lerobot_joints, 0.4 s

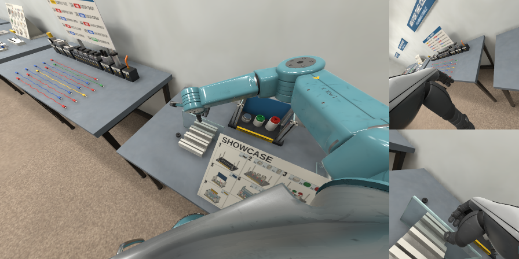R joints 90 31 -105 101 48 -96 125, 523 -209 932, 4 -5 -100, 65 -76 6, 23, tips 15 27 124, 23 65 126, 6 66 125. L joints 68 70 -18 118 77 -105 34, 423 377 1212, 0 0 -100, -100 0 0, 96, tips 15 12 123, 21 -106 124, 4 -106 125. Torso joints 340. Base. Head -20 52. Camera 128 -25 1388, 58 -21 -79, -34 -94 0
{"right_j1.pos": 90.3, "right_j2.pos": 31.3, "right_j3.pos": -105.3, "right_j4.pos": 101.2, "right_j5.pos": 47.6, "right_j6.pos": -96.0, "right_j7.pos": 124.8, "right_grip.pos": 24, "right_thumb_x.pos": 15.1, "right_thumb_y.pos": 27.4, "right_thumb_z.pos": 124.1, "right_index_x.pos": 23.4, "right_index_y.pos": 65.5, "right_index_z.pos": 125.7, "right_middle_x.pos": 6.3, "right_middle_y.pos": 66.0, "right_middle_z.pos": 125.4, "left_j1.pos": 67.7, "left_j2.pos": 70.0, "left_j3.pos": -18.4, "left_j4.pos": 118.2, "left_j5.pos": 77.4, "left_j6.pos": -105.2, "left_j7.pos": 34.1, "left_grip.pos": 100, "left_thumb_x.pos": 15.2, "left_thumb_y.pos": 12.0, "left_thumb_z.pos": 123.1, "left_index_x.pos": 21.2, "left_index_y.pos": -105.7, "left_index_z.pos": 124.2, "left_middle_x.pos": 4.1, "left_middle_y.pos": -106.2, "left_middle_z.pos": 125.3, "t1.pos": 339.6, "forward.pos": 0.0, "left.pos": 0.0, "turn_left.pos": 0.0, "pan.pos": -19.9, "tilt.pos": 51.9}

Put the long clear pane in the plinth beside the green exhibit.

{"right_j1.pos": 88.5, "right_j2.pos": 30.8, "right_j3.pos": -105.9, "right_j4.pos": 99.9, "right_j5.pos": 46.0, "right_j6.pos": -94.8, "right_j7.pos": 125.3, "right_grip.pos": 24, "right_thumb_x.pos": 15.2, "right_thumb_y.pos": 27.2, "right_thumb_z.pos": 124.6, "right_index_x.pos": 23.3, "right_index_y.pos": 64.7, "right_index_z.pos": 125.7, "right_middle_x.pos": 6.2, "right_middle_y.pos": 65.3, "right_middle_z.pos": 125.5, "left_j1.pos": 67.7, "left_j2.pos": 70.0, "left_j3.pos": -18.4, "left_j4.pos": 118.2, "left_j5.pos": 77.4, "left_j6.pos": -105.2, "left_j7.pos": 34.1, "left_grip.pos": 100, "left_thumb_x.pos": 15.2, "left_thumb_y.pos": 12.0, "left_thumb_z.pos": 123.1, "left_index_x.pos": 21.2, "left_index_y.pos": -105.7, "left_index_z.pos": 124.2, "left_middle_x.pos": 4.1, "left_middle_y.pos": -106.2, "left_middle_z.pos": 125.3, "t1.pos": 339.6, "forward.pos": 0.0, "left.pos": 0.0, "turn_left.pos": 0.0, "pan.pos": -19.8, "tilt.pos": 51.9}
